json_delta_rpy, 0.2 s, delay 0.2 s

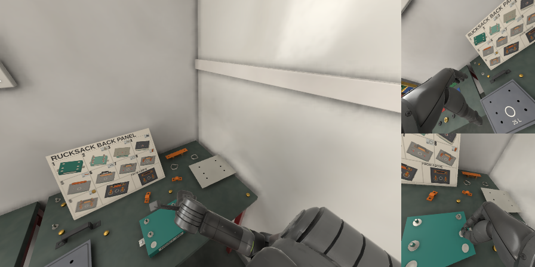R 359 -141 925, 17 23 -96, 80 -59 0, 0, tips 15 34 125, 17 52 126, 7 44 71, -10 40 63, -21 40 56. L 414 329 1139, 0 0 -100, -100 0 0, 96, tips 15 12 123, 21 -106 124, 4 -106 125, -13 -107 122, -28 -104 102. Base. Head -35 33. Camera 64 -49 1496, 69 -48 -54, -57 -82 0

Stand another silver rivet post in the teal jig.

{"right": {"position": {"x": -0.3, "y": 0.4, "z": -0.5}}}
